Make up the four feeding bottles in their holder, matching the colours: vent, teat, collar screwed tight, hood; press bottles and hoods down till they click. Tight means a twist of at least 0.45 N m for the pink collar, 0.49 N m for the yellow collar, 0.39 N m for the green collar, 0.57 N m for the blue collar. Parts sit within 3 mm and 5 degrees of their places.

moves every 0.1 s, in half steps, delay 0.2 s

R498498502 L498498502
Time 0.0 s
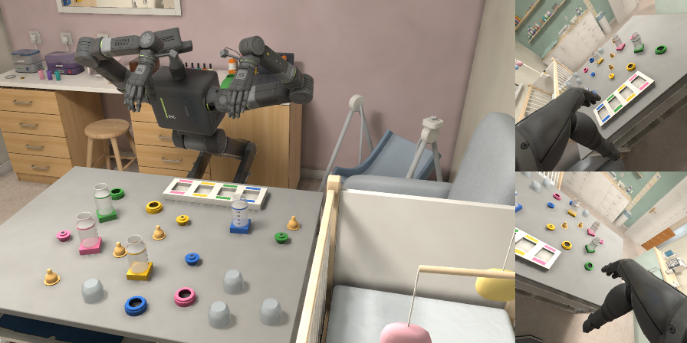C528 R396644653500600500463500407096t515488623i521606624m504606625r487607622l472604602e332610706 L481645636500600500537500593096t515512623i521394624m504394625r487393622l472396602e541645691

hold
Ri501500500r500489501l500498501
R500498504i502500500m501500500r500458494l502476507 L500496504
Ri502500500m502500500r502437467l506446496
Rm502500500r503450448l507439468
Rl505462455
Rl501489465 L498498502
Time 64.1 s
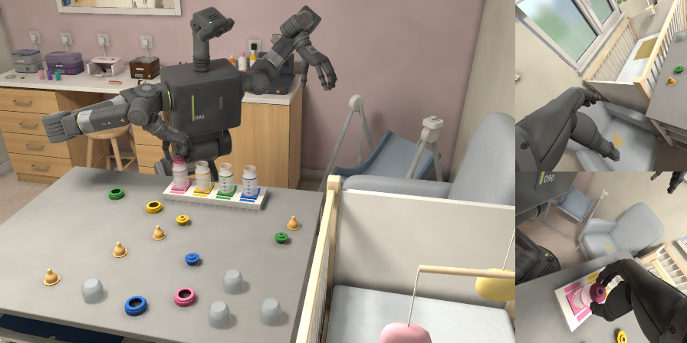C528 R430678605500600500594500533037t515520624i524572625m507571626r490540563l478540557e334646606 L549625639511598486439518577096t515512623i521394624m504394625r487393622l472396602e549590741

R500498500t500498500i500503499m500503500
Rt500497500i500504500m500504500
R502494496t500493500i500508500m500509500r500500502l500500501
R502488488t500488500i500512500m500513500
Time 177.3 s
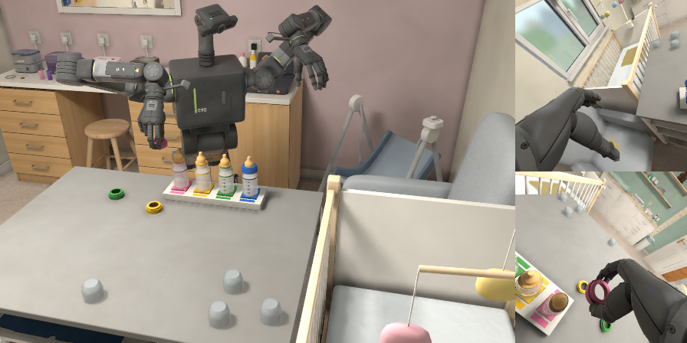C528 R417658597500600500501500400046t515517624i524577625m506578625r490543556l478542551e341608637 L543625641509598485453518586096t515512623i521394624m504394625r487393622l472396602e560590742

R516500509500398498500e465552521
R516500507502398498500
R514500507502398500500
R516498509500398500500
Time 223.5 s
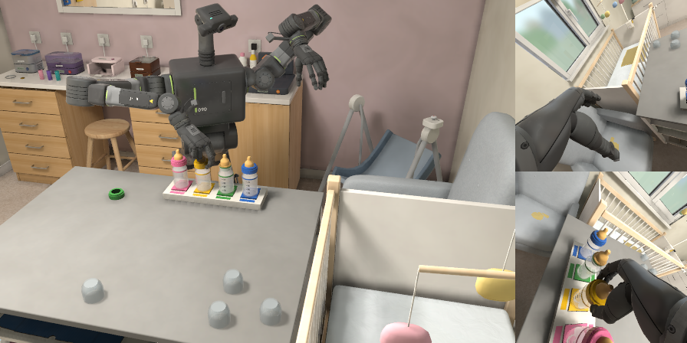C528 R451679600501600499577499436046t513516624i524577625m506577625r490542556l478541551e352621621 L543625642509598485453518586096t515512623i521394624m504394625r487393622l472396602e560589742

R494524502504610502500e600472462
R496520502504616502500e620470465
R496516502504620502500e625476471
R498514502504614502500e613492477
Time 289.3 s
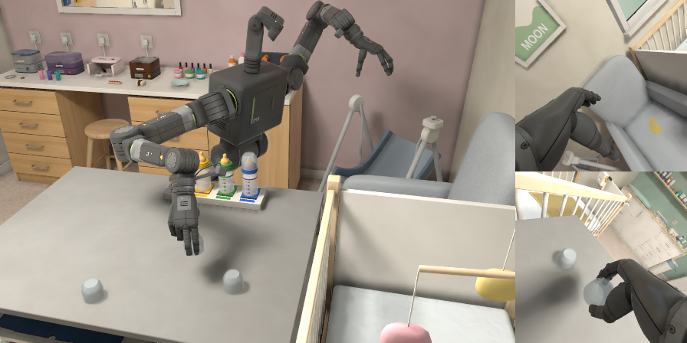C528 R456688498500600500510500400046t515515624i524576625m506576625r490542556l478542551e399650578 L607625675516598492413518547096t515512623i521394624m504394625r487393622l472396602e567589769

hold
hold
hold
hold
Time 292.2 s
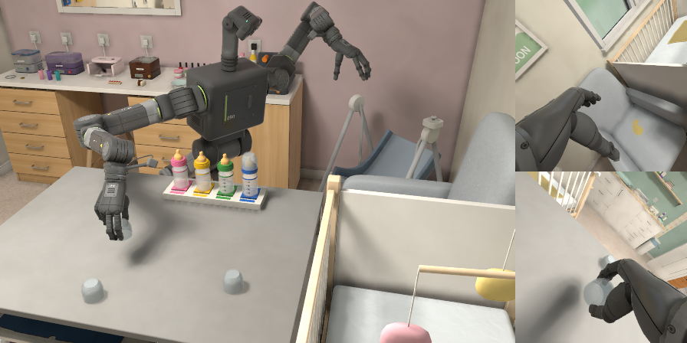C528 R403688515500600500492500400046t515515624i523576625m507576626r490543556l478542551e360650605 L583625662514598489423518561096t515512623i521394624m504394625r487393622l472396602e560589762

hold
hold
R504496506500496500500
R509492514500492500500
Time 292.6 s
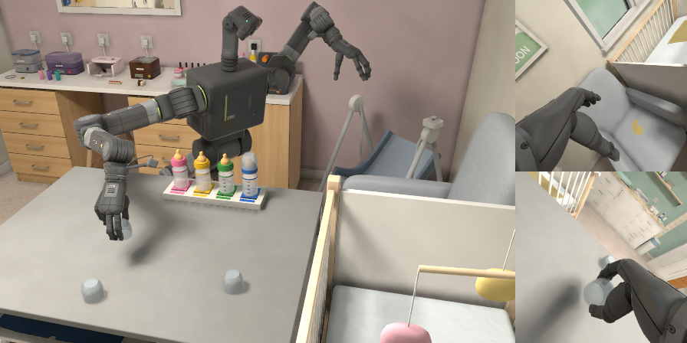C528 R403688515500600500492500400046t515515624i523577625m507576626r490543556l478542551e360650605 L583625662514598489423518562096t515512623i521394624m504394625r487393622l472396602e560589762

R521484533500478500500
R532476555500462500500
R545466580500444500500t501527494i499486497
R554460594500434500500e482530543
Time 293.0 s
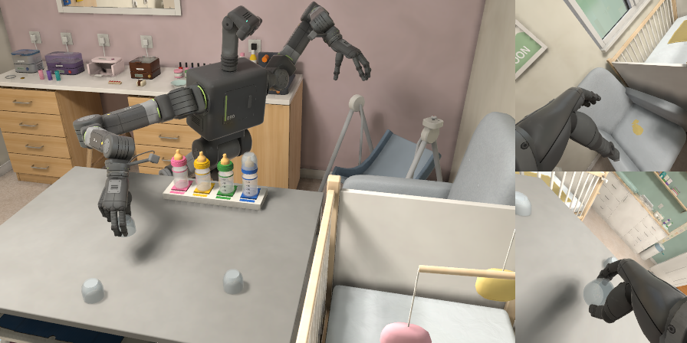C528 R405686520500600500502500400046t515515624i523576625m507576626r490543556l478542551e359651606 L583625662514598489423518562096t515512623i521394624m504394625r487393622l472396602e560589762

R562454605500426500500e486530537
R562454605500424500500e491522528
R564456607500424500500e495516518
R564456605502424500500e498510506
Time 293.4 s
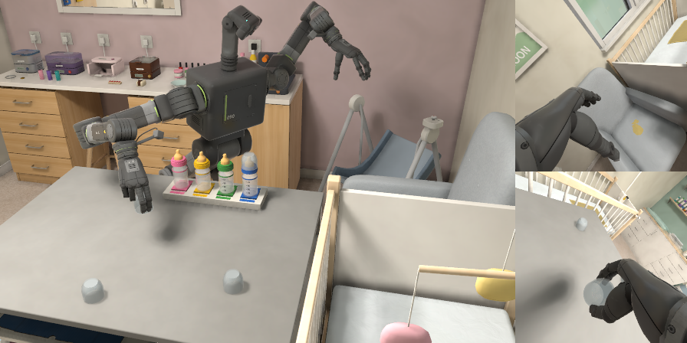C528 R416678539500600499547499412046t514515624i524576625m507577626r490543556l478542551e356656614 L583625662514598489423518561096t515512623i521394624m504394625r487393622l472396602e560589762

R564454607502424500500e504504492
R564456605502424500500e507498482
R564456605502424500500e511492470
R564456607502422500500
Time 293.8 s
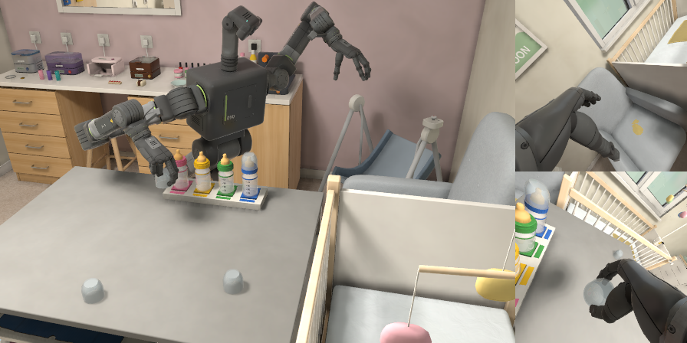C528 R428670560500600499585500447046t514515624i524576625m507577626r490543556l478542551e356658616 L583625662514598489423518561096t515512623i521394624m504394625r487393622l472396602e560589762

R564456607502424500500
R564460607502424500500
R558480598504430500500
R552502590504436500500t503527494m499486496
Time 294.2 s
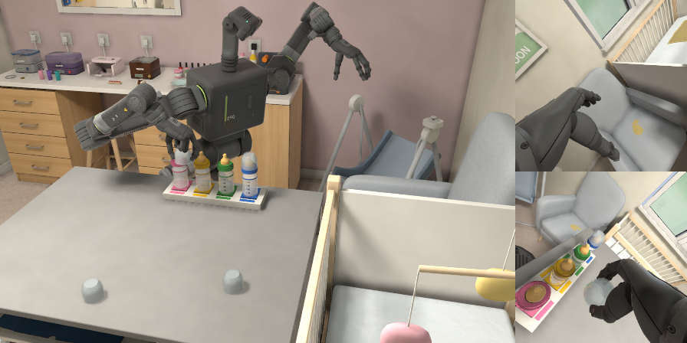C528 R441661582500600498600500497046t514515624i524576625m507577626r490543556l478542551e358655610 L583625662514598489423518561096t515512623i521394624m504394625r487393622l472396602e560589762

R539530566504454500500
R526550541502470500500
R513548521502484498500
R506532508
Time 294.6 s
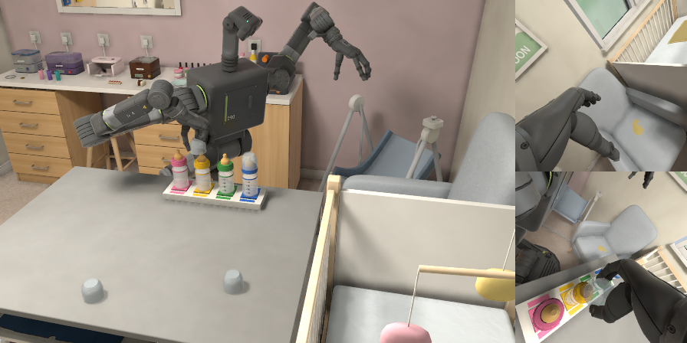C528 R450663598500600499593501536046t514515624i524576625m506576626r490543556l478542551e362649602 L583625662514598489423518561096t515512623i521394624m504394625r487393622l472396602e560589762

R502516500
Re504508500
hold
hold
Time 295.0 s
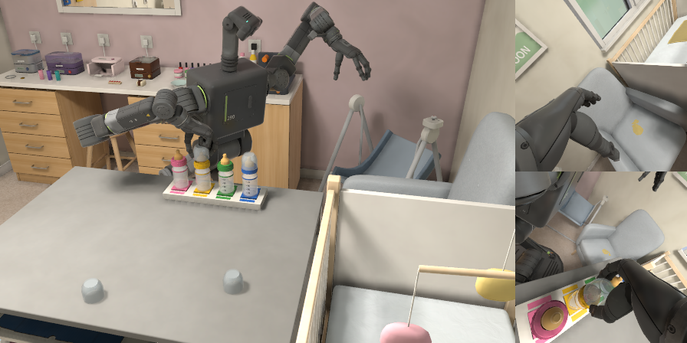C528 R451670600500600500591500541046t514515624i524576625m506576626r490543556l478542551e361650604 L583625662514598489423518561096t515512623i521394624m504394625r487393622l472396602e560589762

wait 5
R500500498
Rt504527494
hold
hold
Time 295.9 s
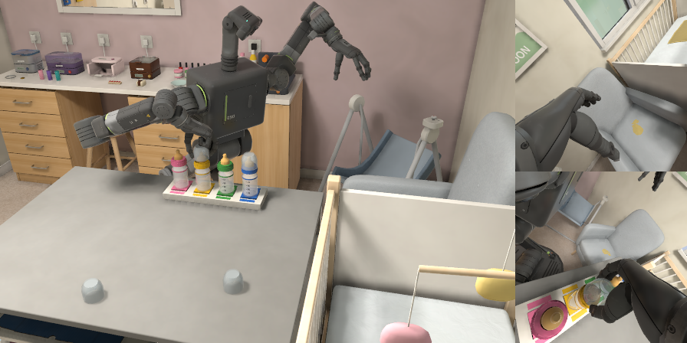C528 R451670600500600500591500540046t514515624i524576625m506576626r490543556l478542551e361651604 L583625662514598489423518561096t515512623i521394624m504394625r487393622l472396602e560589762

R502504500500500502500
R502508500
R502514500
R500514500
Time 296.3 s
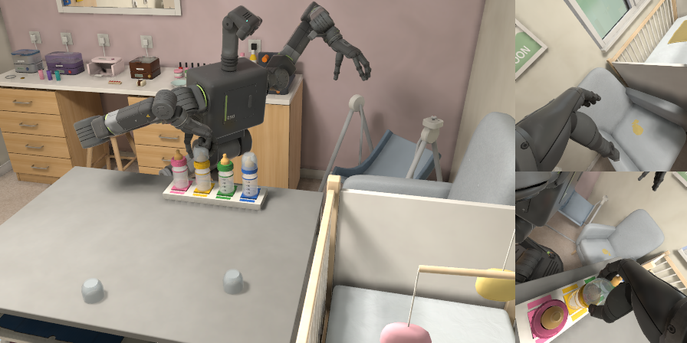C528 R451670600500600500592500540046t516515624i524576625m506576626r490543556l478542551e361651604 L583625662514598489423518561096t515512623i521394624m504394625r487393622l472396602e560589762

R500512502
R500508502
R500508500t501527494m500488497
hold
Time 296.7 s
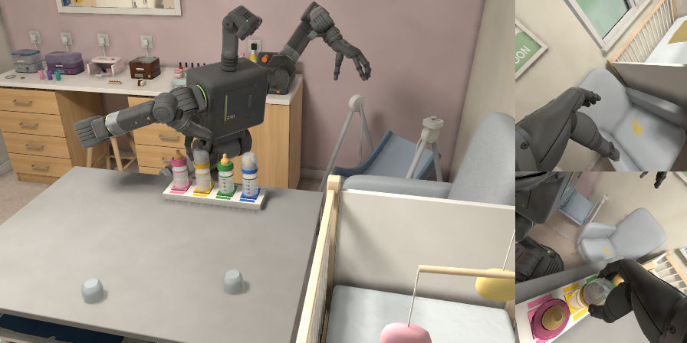C528 R451672600500600500592500540046t516515624i524576625m506576625r490543556l478542551e360651605 L583625662514598489423518561096t515512623i521394624m504394625r487393622l472396602e560589762

hold
R500506500t501530493i498485497m500486496
R500512500t501532492i498484497m500485496
R500516500
R500520500
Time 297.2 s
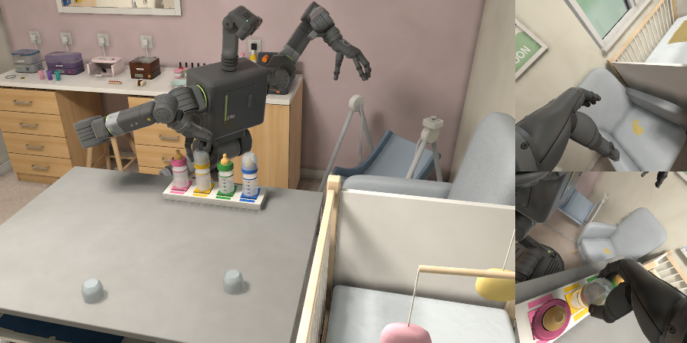C528 R451674600500600500592500540046t516515624i524576625m506576625r490543556l478542551e360651605 L583625662514598489423518561096t515512623i521394624m504394625r487393622l472396602e560589762

R500522500t503532492i499484497m500484495
R498522500
hold
hold
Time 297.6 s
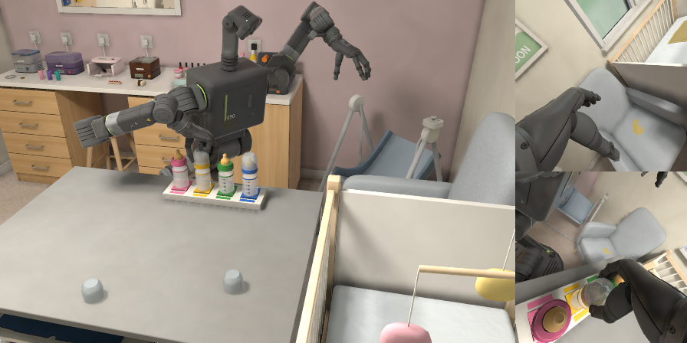C528 R451674600500600500592500540046t515515624i524576625m506575625r490543556l478542551e360651606 L583625663514598489423518561096t515512623i521394624m504394625r487393622l472396602e560589762

hold
R500508498t502525495i499489498m500488497
R502498498t501509499i500496499m500496499
R502496498t500499500i500501500m500501500
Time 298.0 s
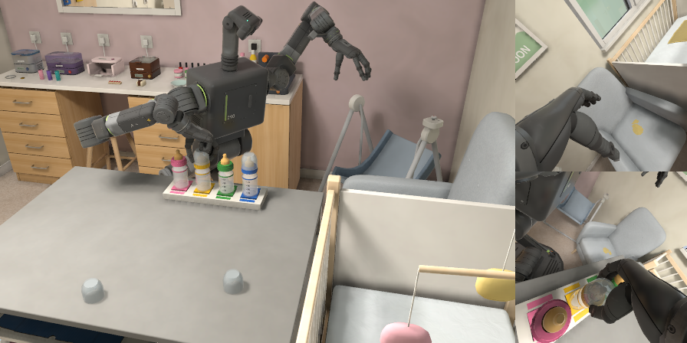C528 R451674600500600500592500540046t515515624i524575625m506575625r490543556l478542551e360652606 L583626662514598489423518561096t515512623i521394624m504394625r487393622l472396602e560589762

Ri500501500
R500492500t499499500i500501500m500501500
R500482500t499498500i500502500m500502500
R502460498t500495500i500505500m500505500r500499501l500499501
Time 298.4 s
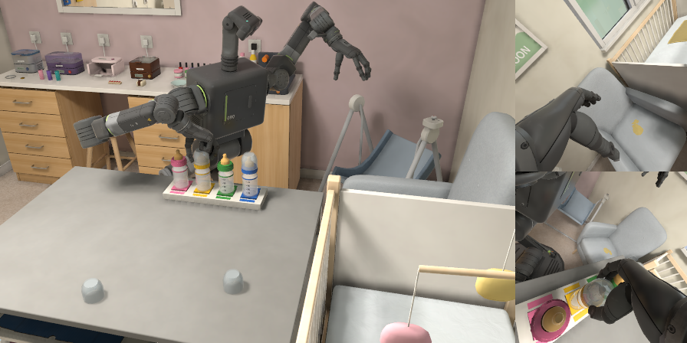C528 R451674600500600500591500540050t515512624i524577625m506577625r490543556l478542551e360651605 L583625662514598489423518561096t515512623i521394624m504394625r487393622l472396602e560589762

R504440492500502500500t500491500i499511501m500512500r500498504
R509436474500512500500t500492500i499511500m500511500l500499504
R514446453500522500500t500495500r500499507
R521476423500536500500i500503500l501499506
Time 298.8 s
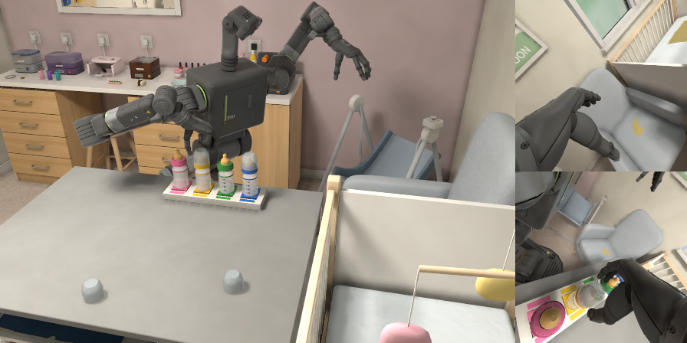C528 R451665599500600500592500539065t515506624i524586625m506586625r490541558l478541552e362649602 L583625662514598489423518561096t515512623i521394624m504394625r487393622l472396602e560589762

R528508399500546500500r500500504l500500503
R531530383500552500500r500500502l500500503
R533538375500556500500r500500502l500500502
R533540375498556502500
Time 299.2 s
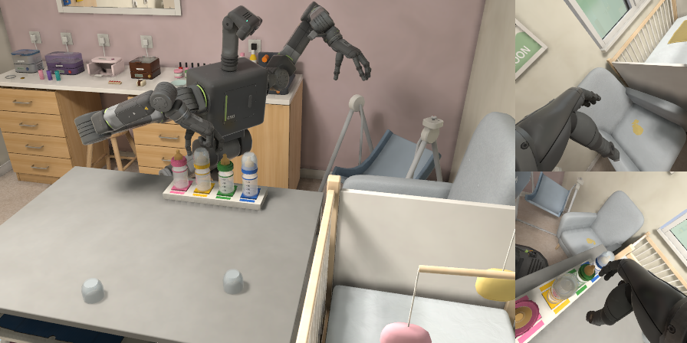C528 R455662582500600500599500514073t515502624i524591625m506590625r490541565l478540557e365645598 L583625662514598489423518561096t515512623i521394624m504394625r487393622l472396602e560589762

R533540377498556500500
R533540377498556500500l501499501
R535540375498558500500
R535540377498556500500e548472458 Le500500500
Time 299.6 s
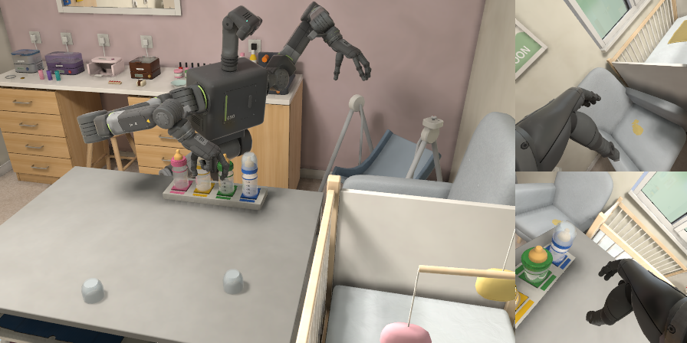C528 R462670557500600501597501475073t515502624i524591625m506590625r490541566l478540559e369641592 L583625662514598489423518561096t515512623i521394624m504394625r487393622l472396602e560589762

R533540377498556500500
R531538375496556500500
R533540379498556502500
R533540377498556500500
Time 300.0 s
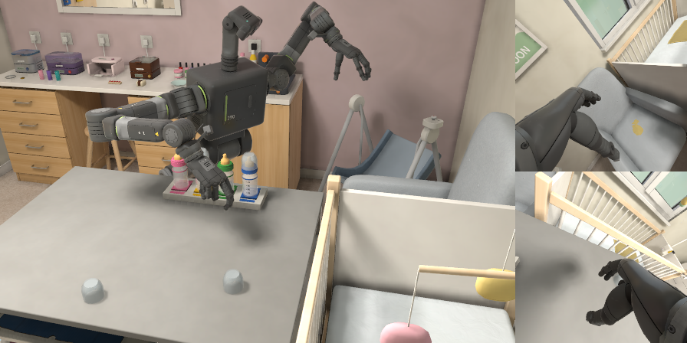C528 R469677532500600501580501439073t515502624i524591625m506590625r490541566l479539560e379636583 L583625662514598489423518561096t515512623i521394624m504394625r487393622l472396602e560589762

R533540377498558500500e596484452
R533540377498558500500e606488456
R533536381496556502500e620494459
R528534391496550502500
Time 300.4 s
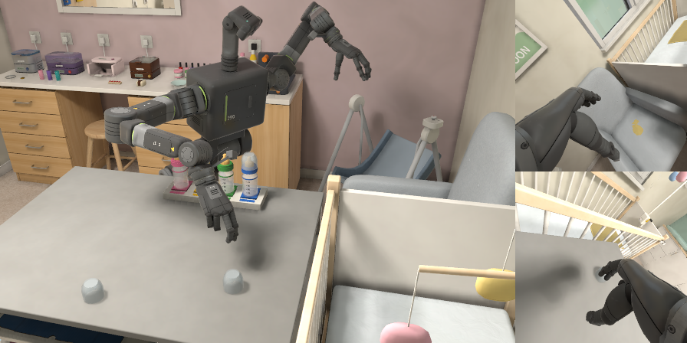C528 R475686507500600502550502413073t515502624i524591625m506590625r490541566l479539560e396633574 L583626662514598489423518561096t515512623i521394624m504394625r487393622l472396602e560589762

R524530405498544500500
R517520433498532500500
R510512460498520500500
R503504484
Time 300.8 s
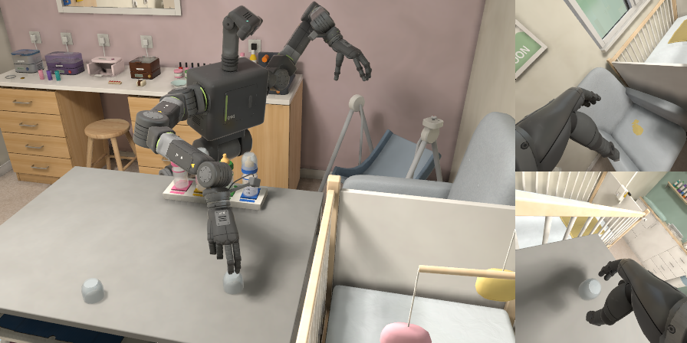C528 R481693486500600502519502402073t515503624i524591625m506591625r490541566l479539560e419633567 L584626662514598489423517562096t515512623i521394624m504394625r487393622l472396602e560589762

hold
hold
hold
R500498500
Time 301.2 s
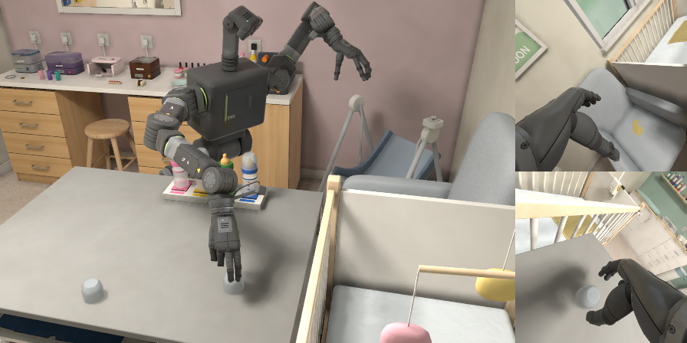C528 R482694482500600501513501401073t515503624i524591625m506591625r490541566l479539560e427635566 L583625662514598489423518562096t515512623i521394624m504394625r487393622l472396602e560589762

hold
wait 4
R498496504
R496496504
hold
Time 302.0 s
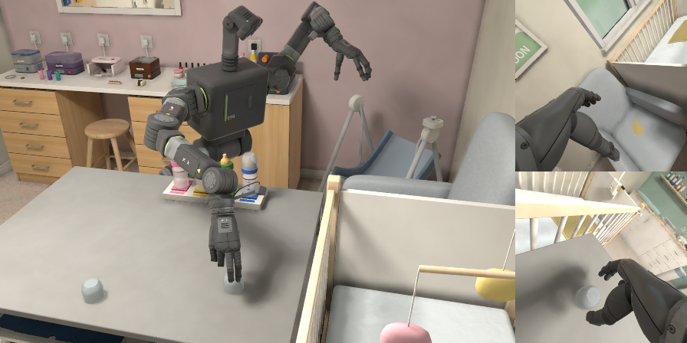C528 R482694482500600501514501401073t515503624i524591625m506591625r490541566l479539560e427636566 L583626662514598489423517562096t515512623i521394624m504394625r487393622l472396602e560589762

hold
hold
R500510502498500500500t500503500i500497500m500497500
R498526502t500506500i500495500m500495500
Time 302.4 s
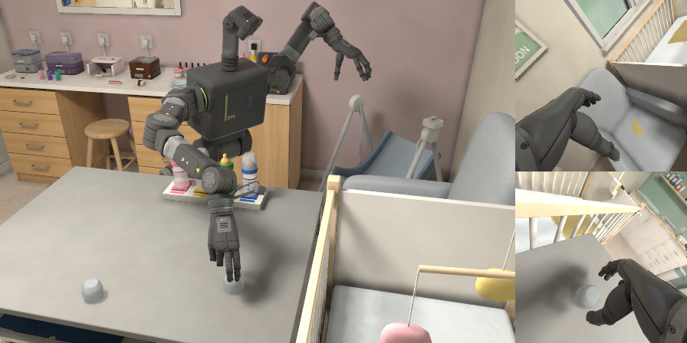C528 R482694482500600501513501401073t515503624i524591625m506591625r490541566l479539560e427635566 L583626662514598489423517562096t515512623i521394624m504394625r487393622l472396602e560589762

R498544502i500495500
R498550502t500505500i500495500m500495500
R500546502t500505500i500495500m500495500
R500532502t500505500i500495500m500495500
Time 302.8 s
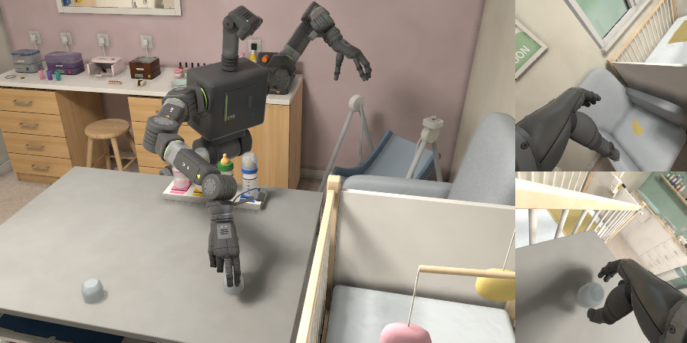C528 R481700482500600500513500401063t515508624i524586625m506586625r490541566l479539560e426638566 L583626662514598489423517562096t515512623i521394624m504394625r487393622l472396602e560589762

R500516502t500505500i500495500m500495500
R498506502t500504500i500495500m500495500
Rt500504500i500495500m501495500
Rt500499500i500499500m501495500
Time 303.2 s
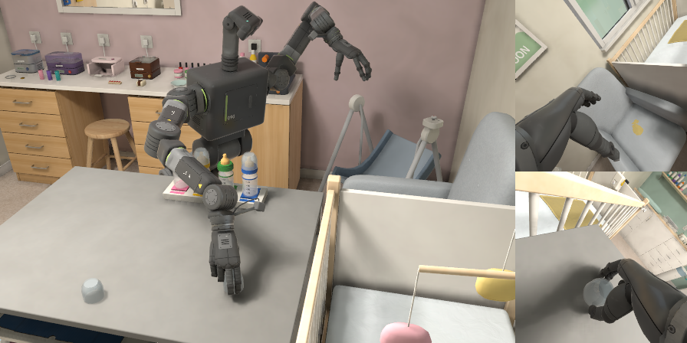C528 R481707482500600500513500401051t515513624i524580625m506580625r490541566l479539560e427641566 L583626662514598489423517562096t515512623i521394624m504394625r487393622l472396602e560589762

Rt501505500i500498500m500499500
Rt501516498i499494499m500495499r500500497l500500498
R500492502t502526495i499489498m499491497
R500486506500498500500t502526495i499487498m500489497r500500497l501500497e494486502
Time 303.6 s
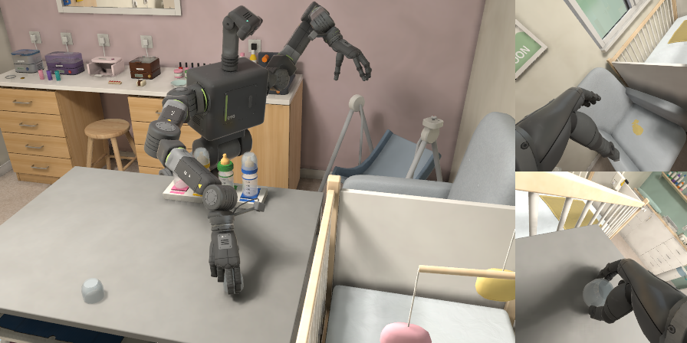C528 R481707482500600500513500401049t515513624i524578625m506577625r490541566l479539560e427642566 L583626662514598489423517562096t515512623i521394624m504394625r487393622l472396602e560589762

R497468524500490500500t502526494i499485497m500487496r500500497
R494452546500478500500r500500497l501501497
R491438576500462500500r500500497
R490436602500450500500t502526494i498486498r500500497l500500498
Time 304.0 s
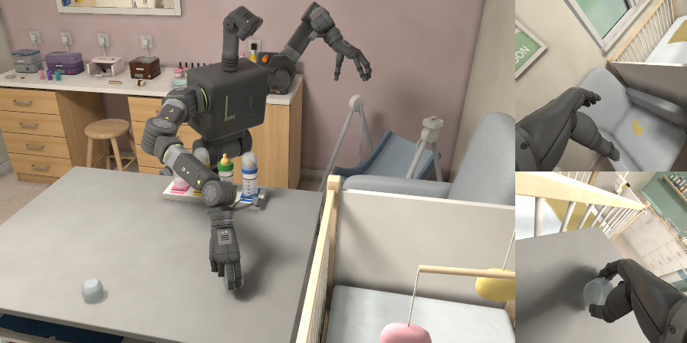C528 R481703485500600500518500402046t515516624i524577625m506577625r490540562l479539556e425639566 L584626662514598490423517562096t515512623i521394624m504394625r487393622l472396602e560589762

R487438622500440500500l500500498
R487442630500436500500r500501497l500500498e394486538
R489444632502434500500
R491442632502434500500
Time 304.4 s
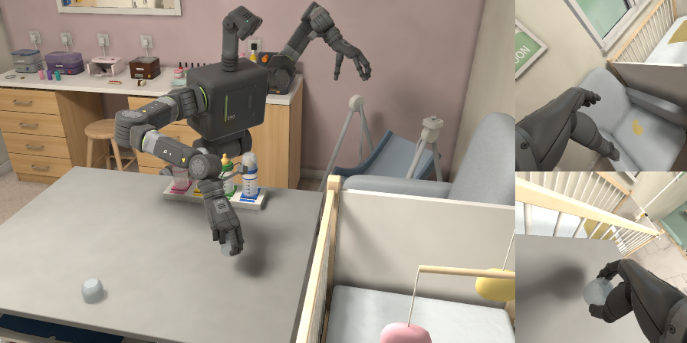C528 R479691506500600499552499414046t515516624i524577625m506577625r491540559l479540553e404634570 L583626662514598489423517562096t515512623i521394624m504394625r487393622l472396602e560589762

R489442632502434500500r499501498l500501499
R487442632502434500500
R487442632502434500500
R489442632502432500500r500501499l500501499
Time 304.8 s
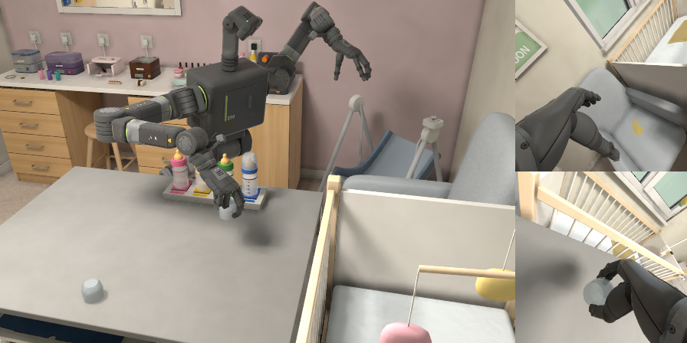C528 R477680532500600499584499446046t515516624i524577625m506577625r490542557l479540552e387634578 L583626662514598489423517562096t515512623i521394624m504394625r487393622l472396602e560589762

R489442632502432500500
R489442632502432502500
R489444632502434502500
R489450630504434500500
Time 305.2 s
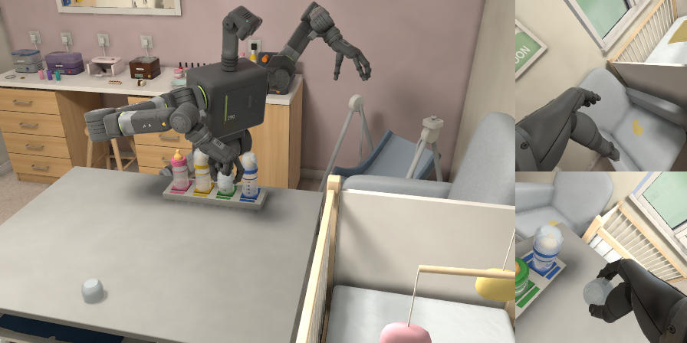C528 R474668559501600498599499489046t515516624i524577625m506577625r490543556l478541551e378636584 L583625662514598489423517562096t515512623i521394624m504394625r487393622l472396602e560589762

R489466624504436500500e500490504
R491488612502442500500e502488502
R495520586502456500500
R496546558502472502500
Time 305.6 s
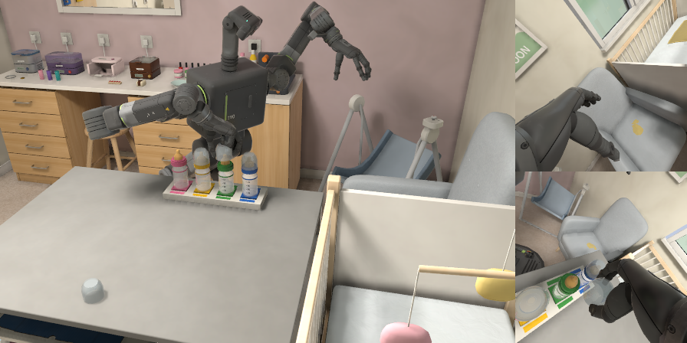C528 R471660584501600499594500533046t515516624i524577625m506577625r490543556l478541551e377635585 L583625662514598489423518561096t515512623i521394624m504394625r487393622l472396602e560589762

R497548528504486502500
R500534510502494500500
R502516502
hold
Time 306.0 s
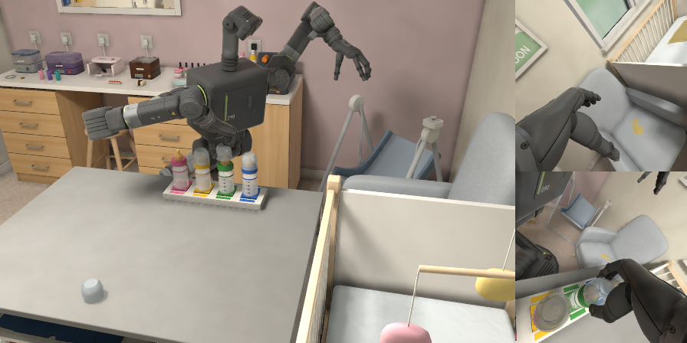C528 R470668595500600500587500550046t515516624i524577625m506577625r490543556l478541551e376636586 L583626662514598489423518562096t515512623i521394624m504394625r487393622l472396602e560589762

hold
R500498500
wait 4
R502500498
hold
R502500498
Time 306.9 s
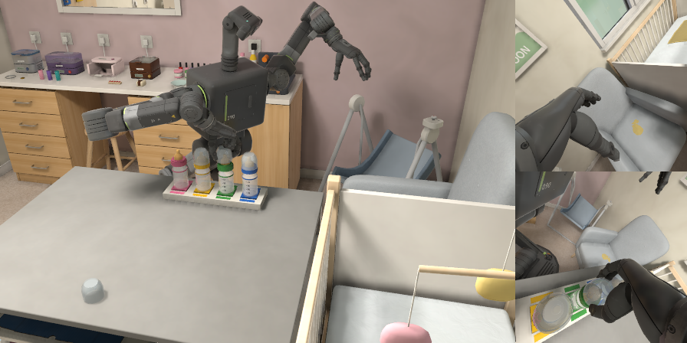C528 R470670595500600500587500550046t515516624i524577625m506577625r490543556l478541551e376637586 L583625662514598489423518561096t515512623i521394624m504394625r487393622l472396602e560589762

hold
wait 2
R502504500
R504508500
R504512500
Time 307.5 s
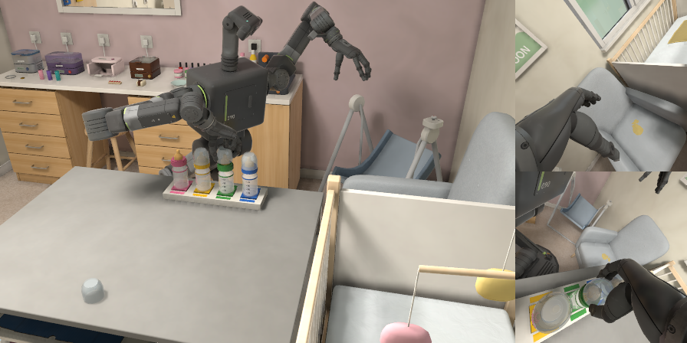C528 R471670595500600500587500550046t515516624i524577625m506577625r490543556l478541551e376637586 L583625662514598489423518561096t515512623i521394624m504394625r487393622l472396602e560589762

R502514500
R500512500
R500510500
hold
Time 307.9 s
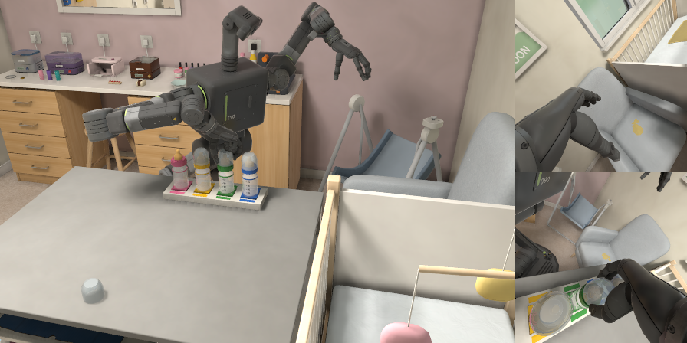C528 R471672595501600500587500550046t515516624i524577625m506577625r490543556l478541551e376637586 L583625662514598489423518561096t515512623i521394624m504394625r487393622l472396602e560589762

hold
hold
R498500500
R500492500
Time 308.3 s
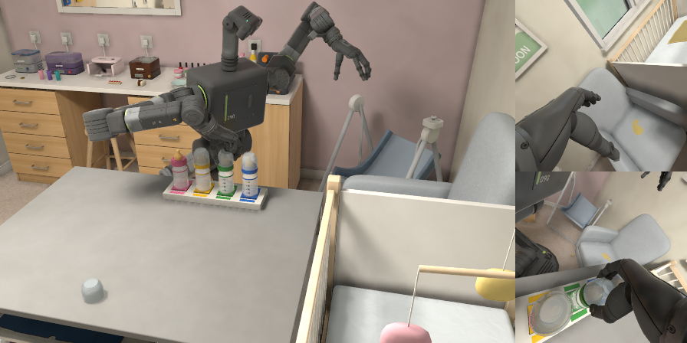C528 R471673595500600500587500550046t514516624i524577625m506577625r490543556l478541551e376637586 L583626662514598489423518561096t515512623i521394624m504394625r487393622l472396602e560589762

R500486500500500500500
R500486500
hold
R500498500
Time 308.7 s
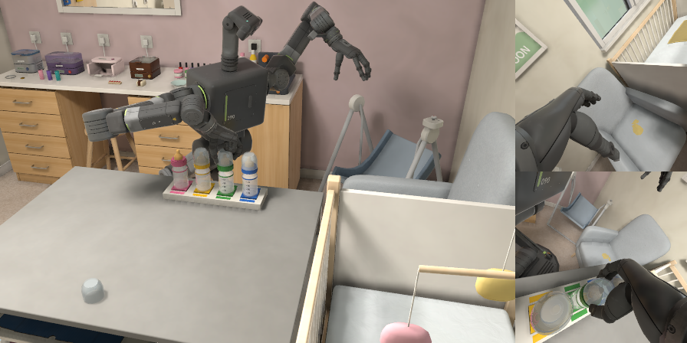C528 R471672595500600500587500550046t515516624i524577625m506577625r490543556l478541551e376637586 L583625662514598489423518562096t515512623i521394624m504394625r487393622l472396602e560589762

R500506500
R500510500
R500510500
R500508500
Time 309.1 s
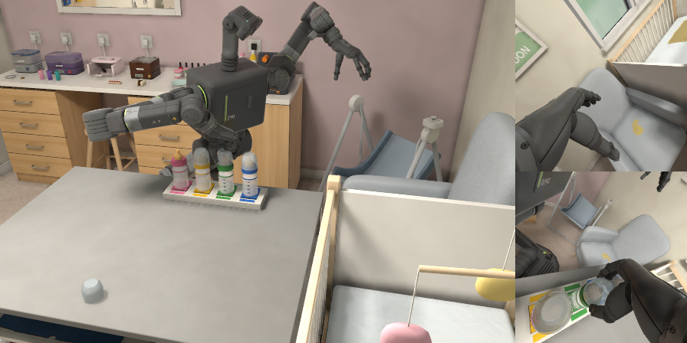C528 R471672595500600500587500550046t515516624i524577625m506577625r490543556l478541551e376637586 L583625662514598489423518561096t515512623i521394624m504394625r487393622l472396602e560589762

hold
R500502500
hold
Rt503526494m499487497
hold
R500504500t504530493i498483497m500485496
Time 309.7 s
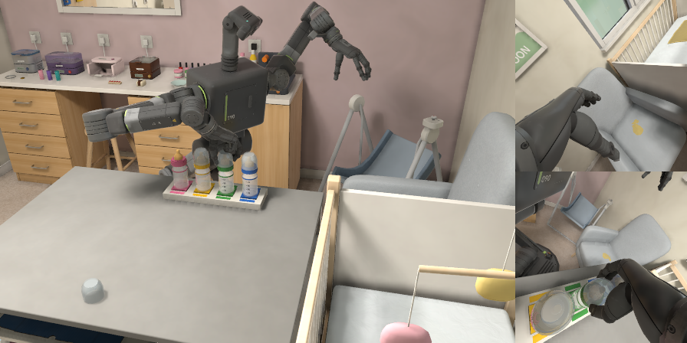C528 R471673595500600500587500550046t515516624i524577625m506577625r490543556l478541551e376637586 L583625662514598489423518561096t515512623i521394624m504394625r487393622l472396602e560589762

R498510500t503532492m500485496
R498516500
R498520500
R498522500
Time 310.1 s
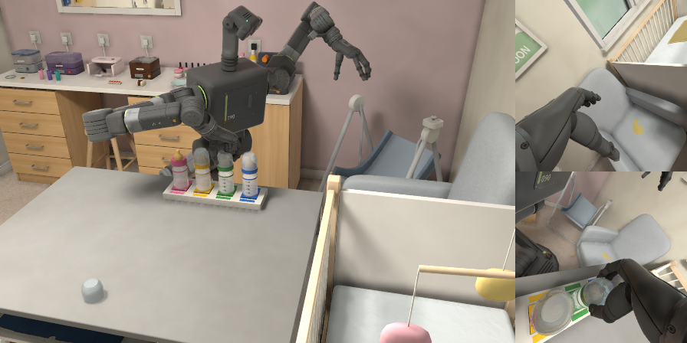C528 R471673595501600500587500550046t516516624i524577625m506576625r490543556l478541551e376637586 L583625662514598489423518561096t515512623i521394624m504394625r487393622l472396602e560589762

R496524500
hold
hold
R496522498
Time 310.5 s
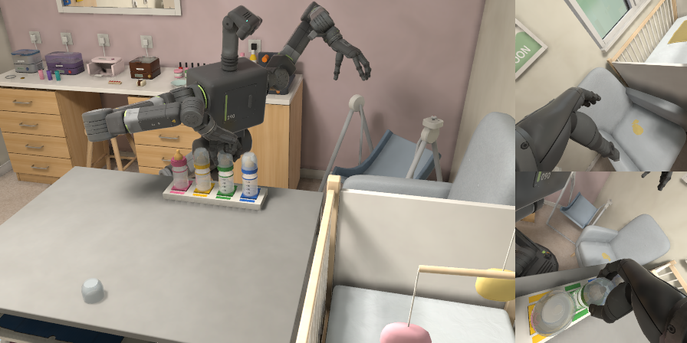C528 R471674595501600499587499550045t515516624i524577625m506576624r490543556l478541551e375638586 L583625662514598489423518561096t515512623i521394624m504394625r487393622l472396602e560589762

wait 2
R500510500t501516497i499492499m500492498
R502500500t501500500i500499500m500499500
R502500500t500499500i500501500m500501500
R500498500t500499500i500502500m500502500
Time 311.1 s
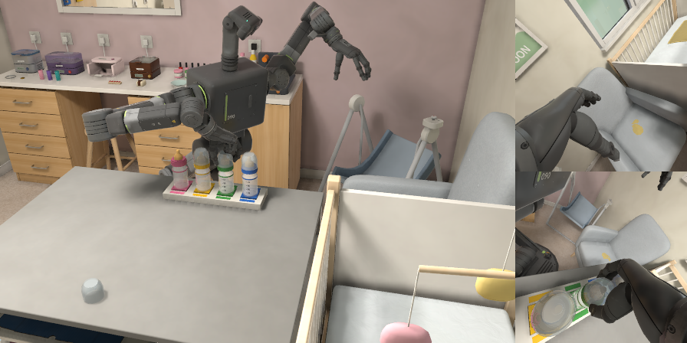C528 R471674595501600499587500550046t515516624i524577625m505576625r490543556l478541551e375638586 L583626662514598489423518561096t515512623i521394624m504394625r487393622l472396602e560589762

R500494500t500499500i500502500m500502500
R500484500t500498500i500503500m500503500
R500460498t500493500i500508500m500509500r500500503l500500502
R496436494500502500500t500490500i499511500m501512500r500499503l500499503
